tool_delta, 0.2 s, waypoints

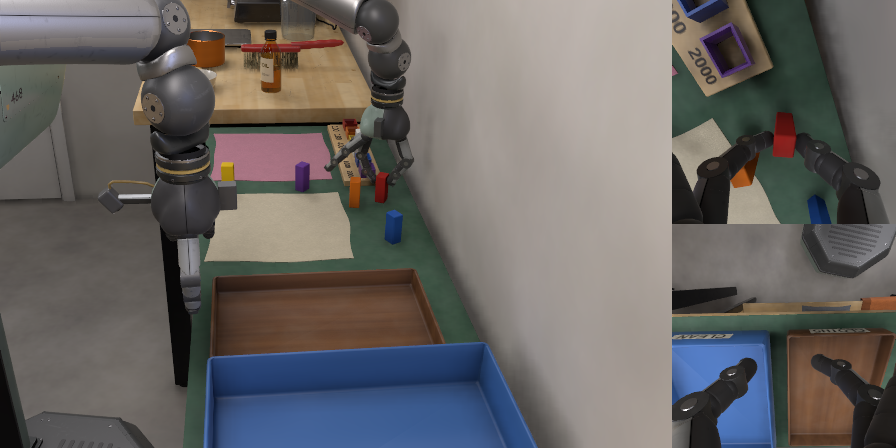R -159 505 745, 0 100 0, -18 0 98, 52, tips 0 -35 145, 23 103 129, 0 34 147, -23 103 129. L 110 611 1285, 1 100 0, 94 -1 -34, 18, tips 0 19 145, 23 -102 129, 0 -17 147, -23 -102 129. Base. Camera 664, 2 49 87, 100 -3 0

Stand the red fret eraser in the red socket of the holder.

R500500500500500500501t500501500i500500500m500500500r500500500 L500500500500500500483t500493497i500505504m500513495r500505504 B500500500
